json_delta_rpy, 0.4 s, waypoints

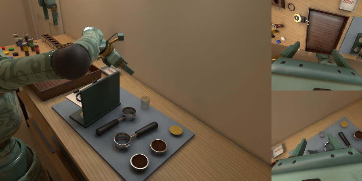R 567 -316 249, 68 -22 -70, -31 -95 0, 73. L 466 235 337, -1 1 -100, 0 -100 -1, 110. Base. Camera 44 -960 694, 55 61 -56, 76 -65 4

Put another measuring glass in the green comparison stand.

{"right": {"position": {"x": 52.7, "y": -51.5, "z": -125.5}, "rotation": {"roll": -0.2, "pitch": -0.1, "yaw": 17.7}}, "left": {"position": {"x": 0.1, "y": 0.2, "z": -0.1}}}
